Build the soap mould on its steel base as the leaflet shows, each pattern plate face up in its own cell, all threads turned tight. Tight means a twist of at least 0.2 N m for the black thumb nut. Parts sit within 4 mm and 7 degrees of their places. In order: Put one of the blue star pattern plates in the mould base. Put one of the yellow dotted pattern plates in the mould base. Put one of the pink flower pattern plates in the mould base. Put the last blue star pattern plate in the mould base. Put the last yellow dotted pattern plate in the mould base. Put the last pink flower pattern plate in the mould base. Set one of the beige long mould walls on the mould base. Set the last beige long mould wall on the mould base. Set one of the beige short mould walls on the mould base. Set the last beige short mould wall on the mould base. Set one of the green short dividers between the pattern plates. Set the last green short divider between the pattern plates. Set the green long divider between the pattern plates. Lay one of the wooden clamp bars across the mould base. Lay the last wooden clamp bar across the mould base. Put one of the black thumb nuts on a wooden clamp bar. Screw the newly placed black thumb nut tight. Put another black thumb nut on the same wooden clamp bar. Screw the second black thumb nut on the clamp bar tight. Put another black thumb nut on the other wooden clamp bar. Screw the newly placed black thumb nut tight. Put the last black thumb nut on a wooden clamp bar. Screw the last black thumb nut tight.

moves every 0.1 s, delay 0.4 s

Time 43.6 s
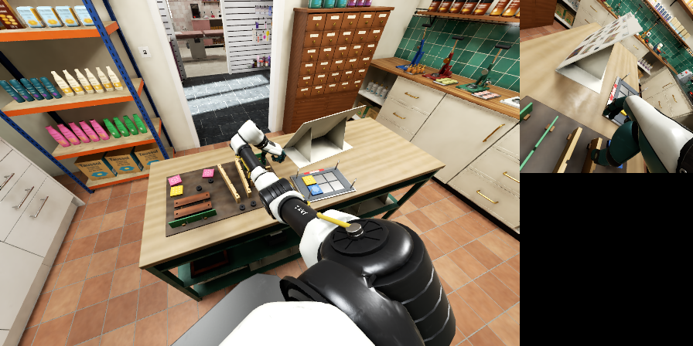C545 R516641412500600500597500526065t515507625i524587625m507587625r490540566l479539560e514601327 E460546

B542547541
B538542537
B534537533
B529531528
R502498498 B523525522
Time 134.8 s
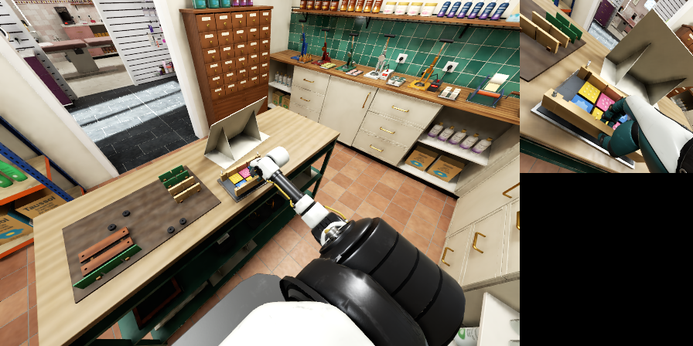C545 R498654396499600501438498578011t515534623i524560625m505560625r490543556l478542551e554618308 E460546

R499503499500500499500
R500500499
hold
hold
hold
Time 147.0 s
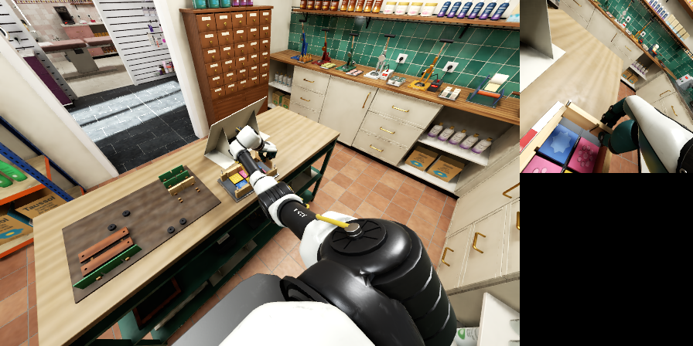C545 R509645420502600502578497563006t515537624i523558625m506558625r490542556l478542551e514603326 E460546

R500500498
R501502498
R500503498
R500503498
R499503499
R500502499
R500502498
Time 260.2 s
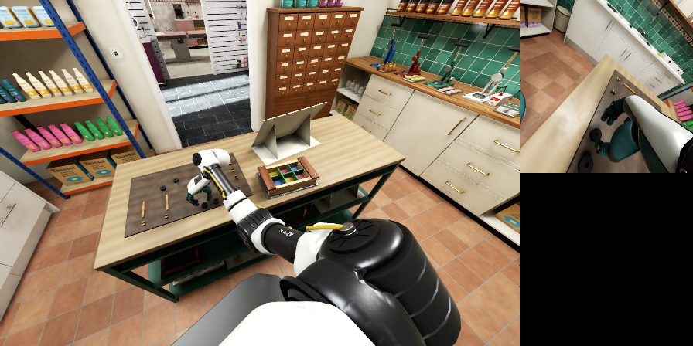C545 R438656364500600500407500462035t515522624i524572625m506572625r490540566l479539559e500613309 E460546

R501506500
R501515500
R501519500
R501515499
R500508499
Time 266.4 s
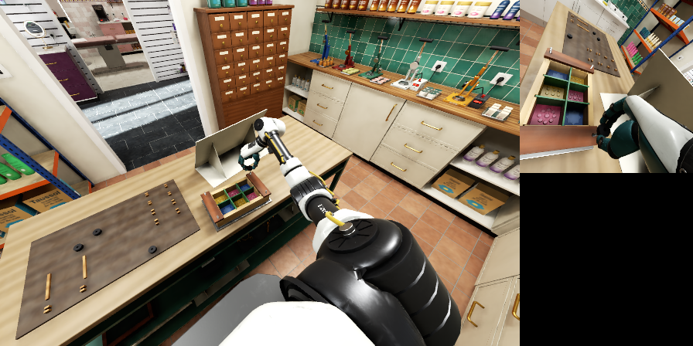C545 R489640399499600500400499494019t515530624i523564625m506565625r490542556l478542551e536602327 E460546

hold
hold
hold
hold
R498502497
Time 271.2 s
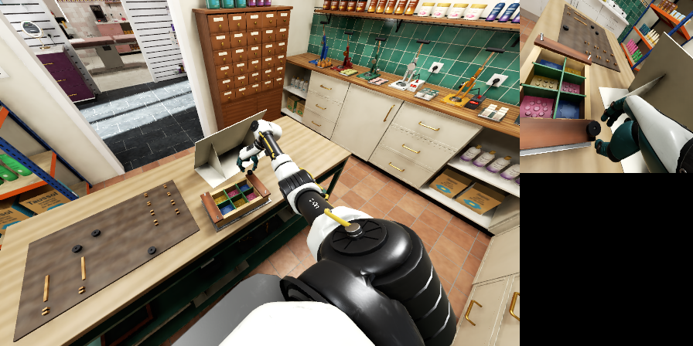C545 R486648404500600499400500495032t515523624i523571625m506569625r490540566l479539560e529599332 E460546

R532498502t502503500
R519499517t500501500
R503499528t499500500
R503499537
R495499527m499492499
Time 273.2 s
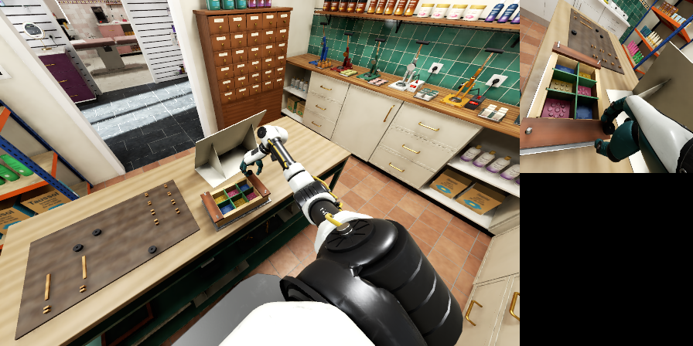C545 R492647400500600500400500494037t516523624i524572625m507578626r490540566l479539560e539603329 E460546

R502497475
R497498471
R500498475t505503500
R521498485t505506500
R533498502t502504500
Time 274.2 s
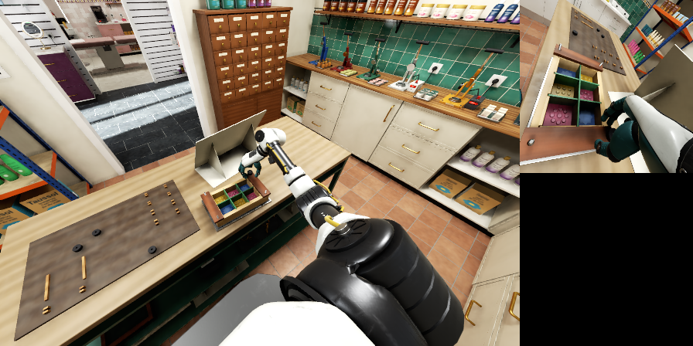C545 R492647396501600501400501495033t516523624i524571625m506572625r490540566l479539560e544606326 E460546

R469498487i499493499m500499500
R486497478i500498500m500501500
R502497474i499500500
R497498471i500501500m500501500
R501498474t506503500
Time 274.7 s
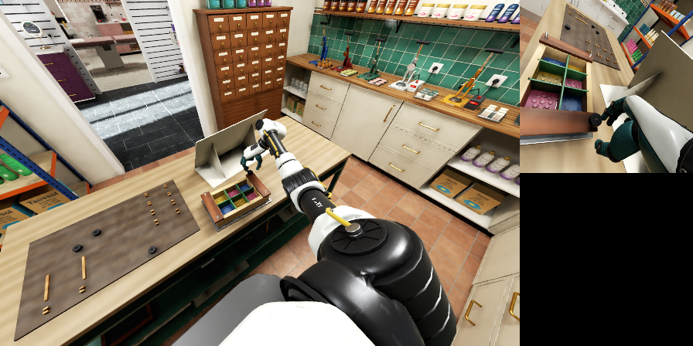C545 R490648406500600499400500495034t515522624i524572626m506570625r490540566l479539560e530597333 E460546

R522498485t505506500
R532499502
R518499517t500501500
R502499528t499500500
R503498536t499499500m499495499
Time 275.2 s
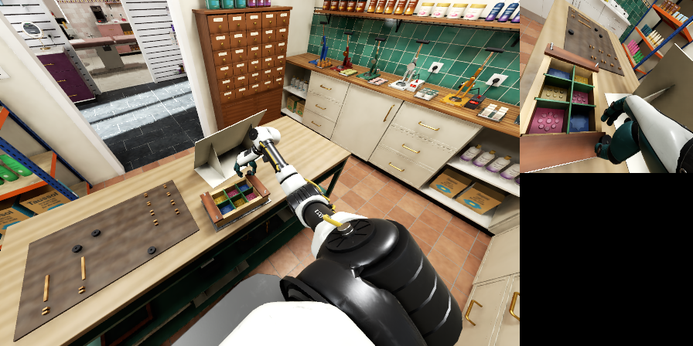C545 R485647395500600500400500494037t514519625i524571625m506571625r490540566l479539560e536607326 E460546

R495499526m499492498
R475498507i498493499m500497499
R469498487i499493499m499500500
R487496478i500498500m500501501
R503497475i500500501
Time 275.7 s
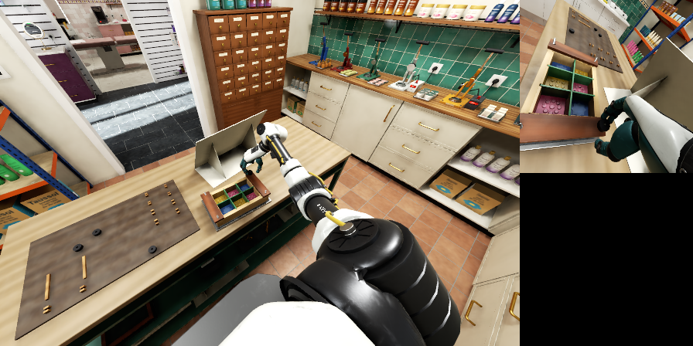C545 R493647404500600499400500494038t516523624i525578626m506573626r490540566l479539560e536600332 E460546

R497498471t504502500i500501500
R500498474t505503500
R522499485t505506500
R532499502
R519499517t500501500
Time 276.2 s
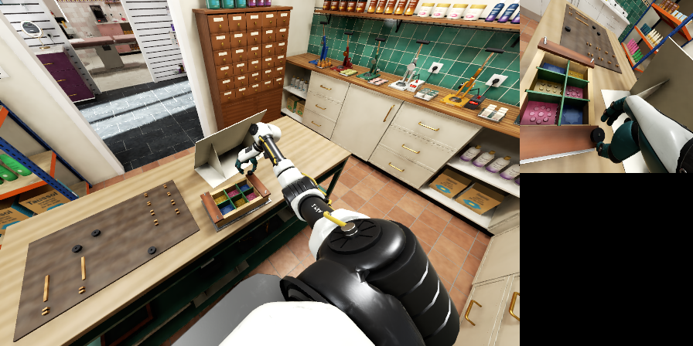C545 R487647401501600501400501495036t511520624i524571625m506571626r490540566l479539560e533603329 E460546

R502498528t499499500
R503498536m499495499
R506499530m498492498
R507498518i498493500m499497499
Ri499492500
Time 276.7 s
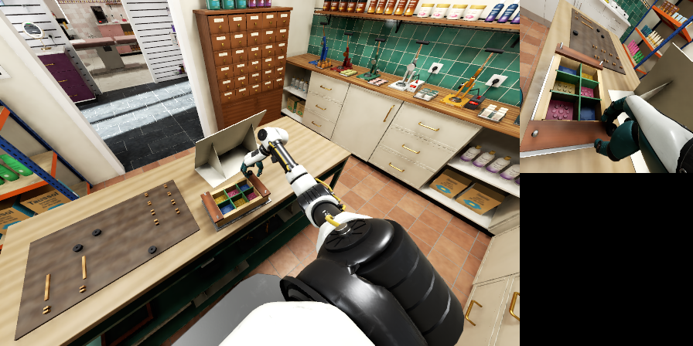C545 R493647397500600500400500494035t516523625i524571625m508576627r490540566l479539560e542605327 E460546

Ri500497500m500501500
Ri500500499
Ri500501500
hold
R498498498
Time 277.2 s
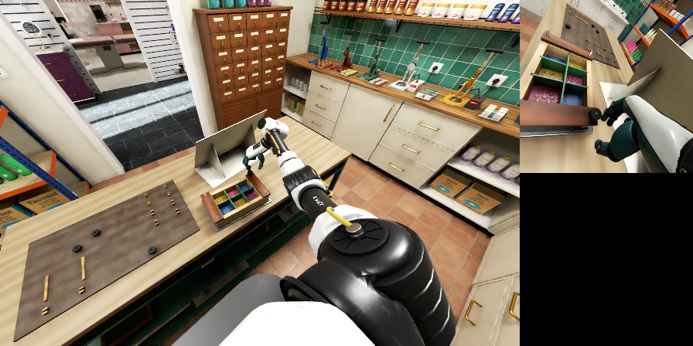C545 R495648408500600499400500495034t515522625i523571626m506570625r490540566l479539560e532595334 E460546

hold
hold
hold
R478499491
R462500485
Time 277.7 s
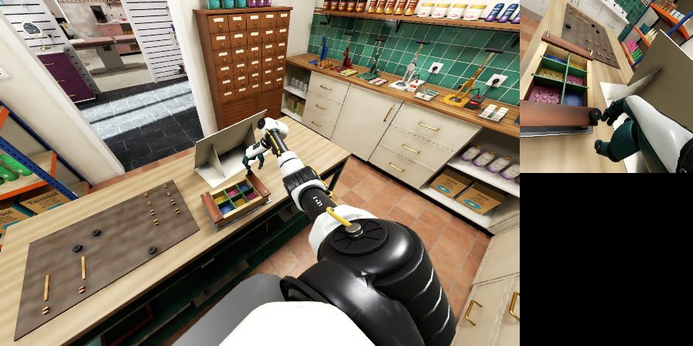C545 R494647408500600500400500495034t515522625i524571626m506571625r490540566l479539560e532595334 E460546

R471500479
R497498478
R502498473
R497498470t507503500
R510497477t508507500
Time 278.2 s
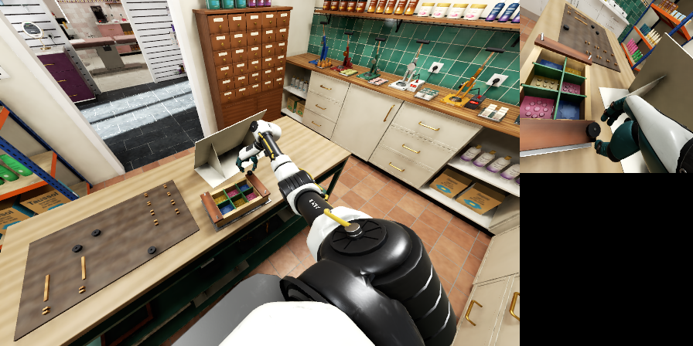C545 R485648404500600500400500495035t515521625i524571626m506571625r490540566l479539560e528598333 E460546

R530498491t506509499
R528498510t501502500
R510499523t498499500
R500498534m500498500
R501499535m499494499
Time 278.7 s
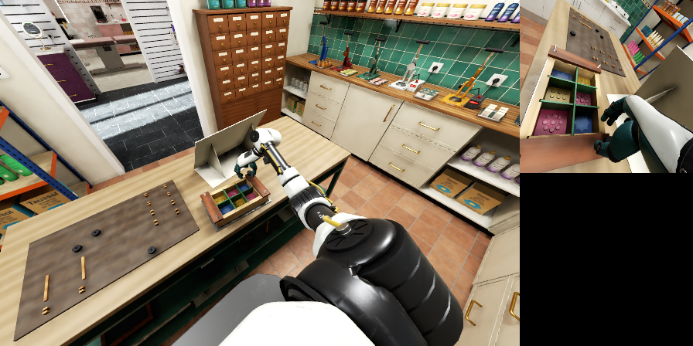C545 R488647394501600501400501495034t516522625i524571626m506571625r490540566l479539560e538607325 E460546

R485499518m500494499
R468498496i499493499m500499500
R475497480
R497496476m500501500
R502498473t502501500i500501500
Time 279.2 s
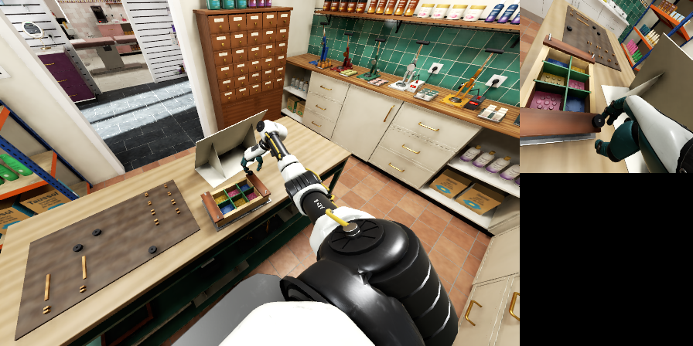C545 R493648407500600499400500495036t515522625i524576626m506572625r490540566l479539560e534598333 E460546

R495498471t507503500i500501500
R509498478t509505500
R529498491t507508499
R529498510t501503500
R510499523t499500500
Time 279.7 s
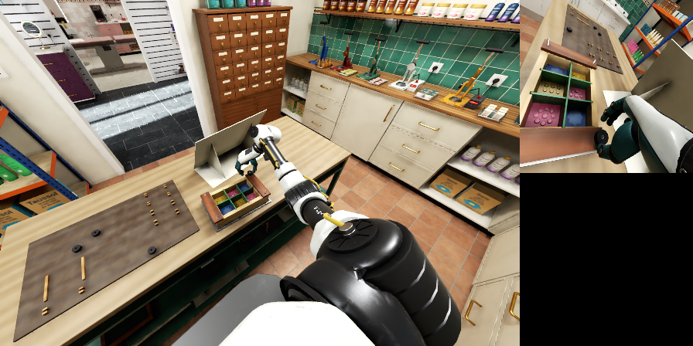C545 R486648398501600501400501495040t508516624i524571625m506571625r490540566l479539560e534604328 E460546

R500499533t498499500
R500499537m498495499
R485499520m498493499
R468498499i498492499m499498499
R476498481i499497500
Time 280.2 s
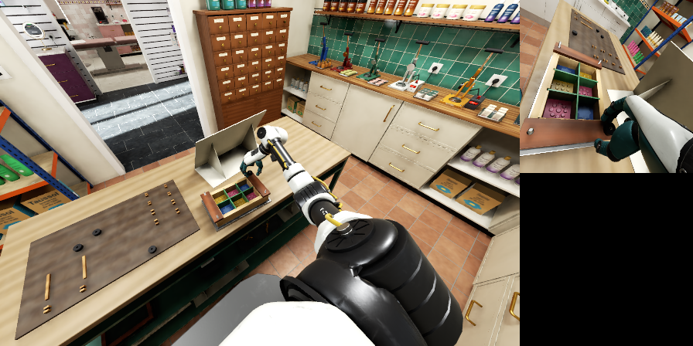C545 R492648402500600500400499494037t516523624i525574626m508577626r490540566l479539560e537602331 E460546

R499497475m500501500
R503497471
R495498470
R507498479t505504500i500501500
R529498493t504505500
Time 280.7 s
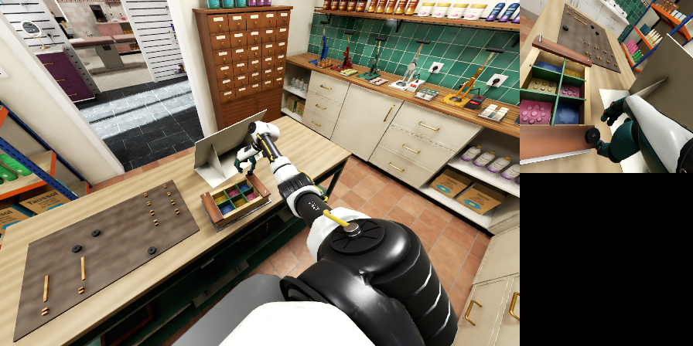C545 R485648403500600500400500495034t511522624i523571625m506571625r490540566l479539560e529599331 E460546

R528498511t501501500
R510499523t499500500
R500499532m500498500
R503498536m498494499
R495498522i499497499m499493498
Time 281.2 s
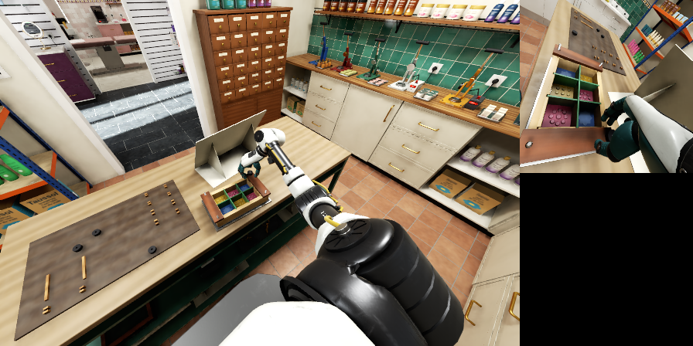C545 R492648395501600500400501495034t516523624i523572626m506571625r490540566l479539560e542607325 E460546

R484498505i499492499m500498500
R484498484m500501500
R495497474i500499500
R502498477
R502498489i500501500
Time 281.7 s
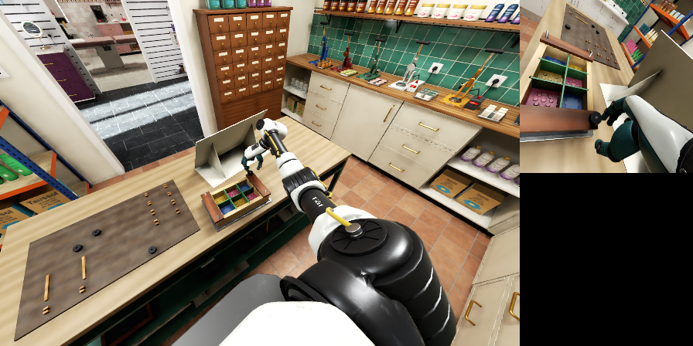C545 R492648407500600499400500495034t515522624i524573625m506570625r490540566l479539560e532596334 E460546

hold
hold
hold
hold
hold
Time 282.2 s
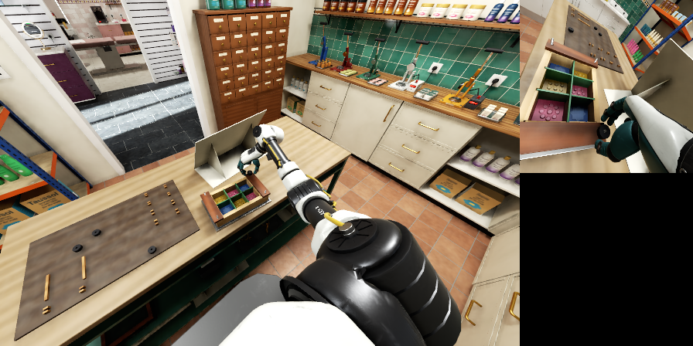C545 R489648400500600500400500495034t515522624i524571625m506572625r490540566l479539560e535603329 E460546

R500498498
hold
R500498499
R501498499
hold
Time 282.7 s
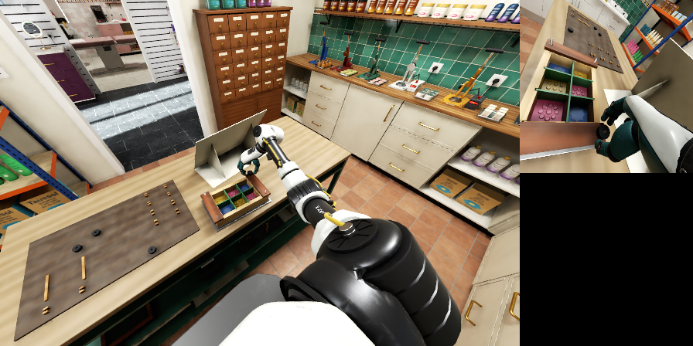C545 R489648400500600500400500495034t515522624i524572625m506572625r490540566l479539560e536603329 E460546

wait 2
Rt500505500i500495500m500496500
hold
Rt500505500i500495500m500496500
Rt500504500i500495500m500495500
Rt500504500i500495500
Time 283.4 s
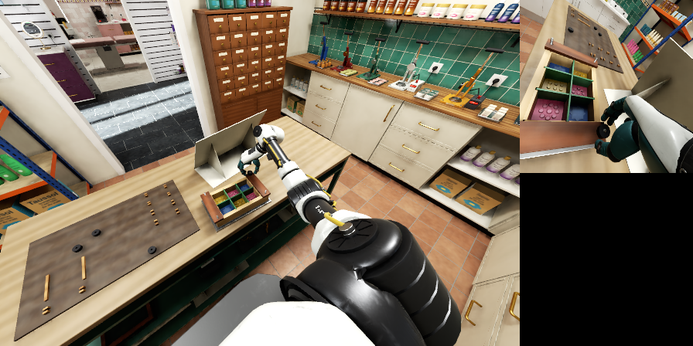C545 R489648400500600500400500495034t515523624i524571625m506572625r490540566l479539560e536603329 E460546

Rt500504500i500495500m500495500
Rt499500500i500499500m500499500
Rt501510497i499496498m500495498r500500499l500500499
Rt502521493i498491497m500491496r500500497l501500497
Rt503528489i498487495m500487494
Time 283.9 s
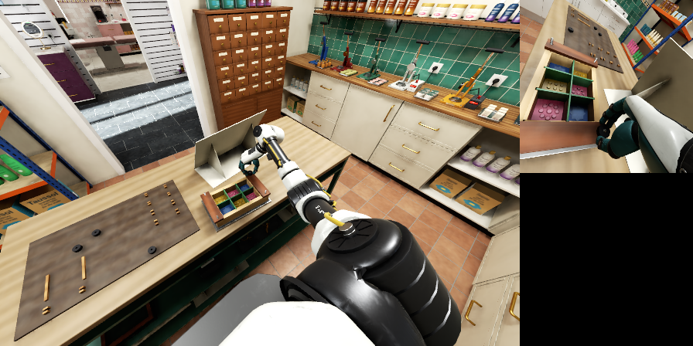C545 R489648400500600500400500495020t515529625i524563626m506565626r490540566l479539560e536603329 E460546

Rr500500497l501501497
Ri498487495m499486494r500500497l501500497
Ri498487496m499486494l500500498
Rr500500497l500500498
hold
Rr500501497l500501498
R500498498500501500500
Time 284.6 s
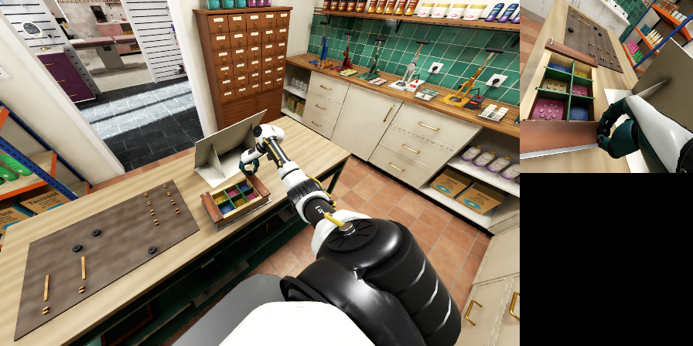C545 R489648400500600500400500495017t516531624i524562625m506565625r490540561l479539555e536603329 E460546

R500498498500505500500
R500498498500510500500r500501499l500501499
R500498498500517500500
R500498499500523500500
R500498499500529500500r499501499l500501499
R500498499501531500500
R500498500501533499500t508526490r499501499
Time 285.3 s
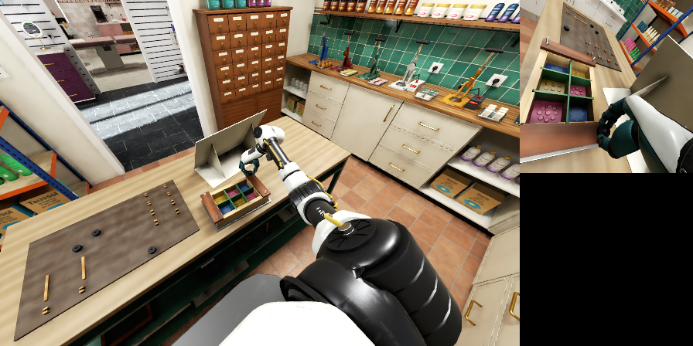C545 R489648400500600500400500501017t515531624i525561625m506565625r490541557l479540552e537604327 E460546

R500498500500531499500
R500498501500525500500t511526490m500485494r500501499
R501498501501517500500
R501498501501513499500t513526490i496489496
R501498500500511499500
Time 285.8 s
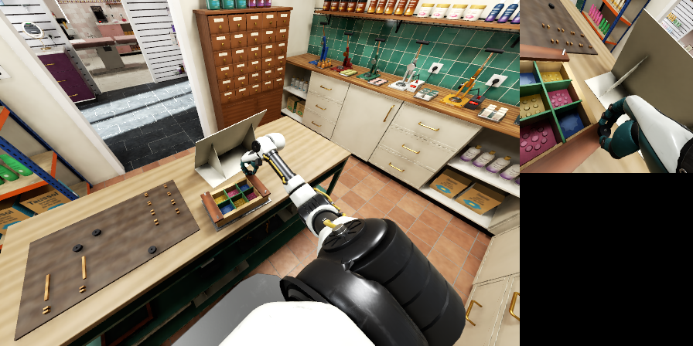C545 R489648400500600500414500550015t510532623i525560625m506565625r490542556l478542551e544613318 E460546

R501498501500511499500t515527489m498484493
R501498501500511499500
R500498499500499500500
hold
Rt515527489i497488495
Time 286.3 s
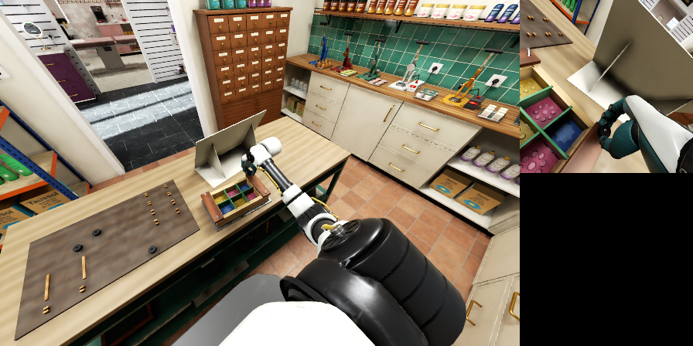C545 R489648400500600500429500570016t509532623i525560625m507565625r490543556l478542551e543616315 E460546

hold
hold
Rt512522492i497490496m500488495
Rt505509498i499496499m500495498
Rt500499500i500501500m500501500
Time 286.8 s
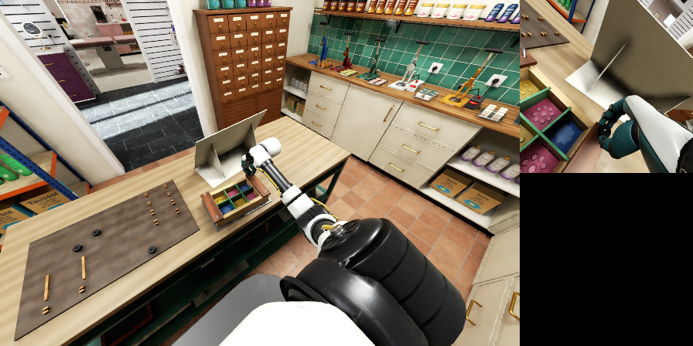C545 R489648400499600500430500571016t512531624i524561625m505565625r490543556l478542551e543616314 E460546

Rt500497500i500503500m500503500
Rt501496500i500505500m500504500
Rt503491500i500511500m500509500r500499502l500499501
Rt503492500i499510500m501505500r500498506l501498505
Rt503496500i499506500m501502500r500499504l500498504
R499497498i499501500r500499507l501499506
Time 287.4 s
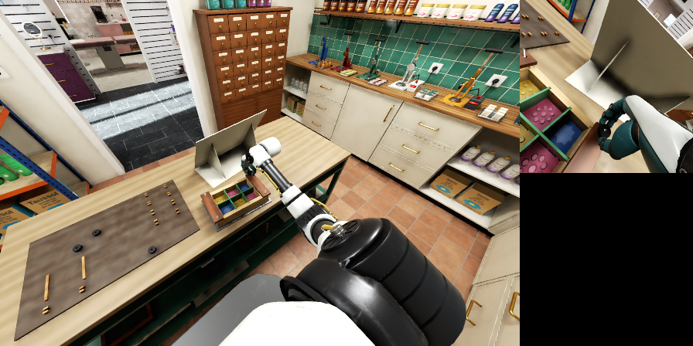C545 R489648400499600500430500571022t511529624i525563625m505567625r490543556l478542551e542616315 E460546

R494487496i500499500
R487476494500501500500m500499500r500499504l501499504
R468477488501502500500r500500502l500500502
R450488482500504499500l500500501
R441496479500504499500
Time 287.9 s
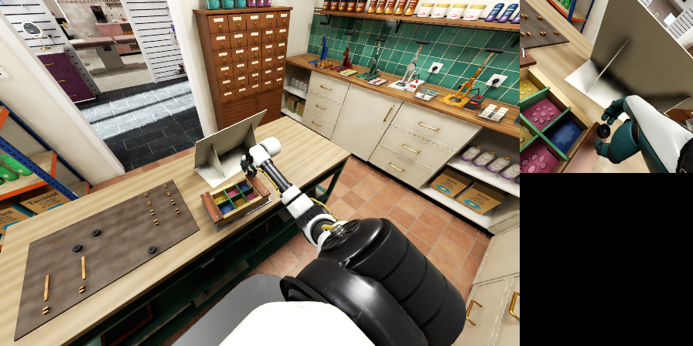C545 R488647400500600499430500572036t515522624i523573625m506573625r490540564l479539558e542616315 E460546

R445498480500504499500
R458499484
R471499488500502500500
R486498494
hold
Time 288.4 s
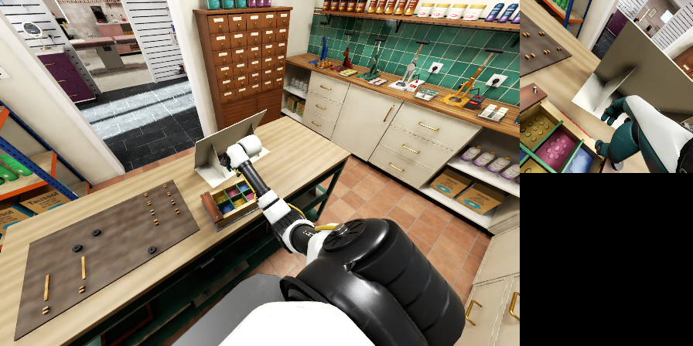C545 R469641393500600500434500575035t515522624i524572625m506572625r490540566l479539560e525619311 E460546

hold
hold
hold
hold
hold
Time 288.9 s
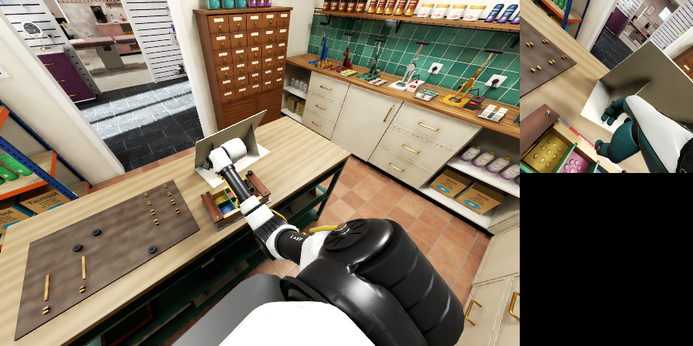C545 R459641390500600500436501577035t515522624i524572625m506572625r490540566l479539560e512619307 E460546

B502506505
B506516515
B510529526
B513541537
B516551546
B518558552
B520564557
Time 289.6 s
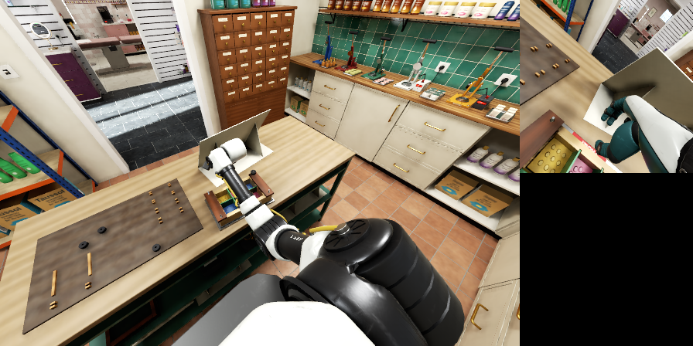C545 R458641389500600499436500577035t515522624i524572625m506572625r490540566l479539560e511619306 E460546

B520565558
B519563557
B518557552
B516551546
B513540537
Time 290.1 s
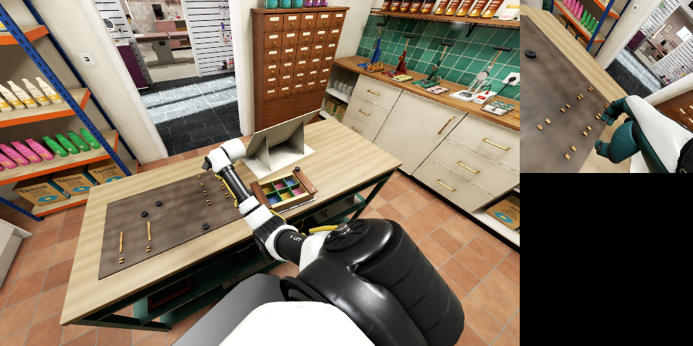C545 R459641389500600500436501577035t515522624i524572625m506572625r490540566l479539560e516619307 E460546

B509530527
B505516515
hold
hold
hold
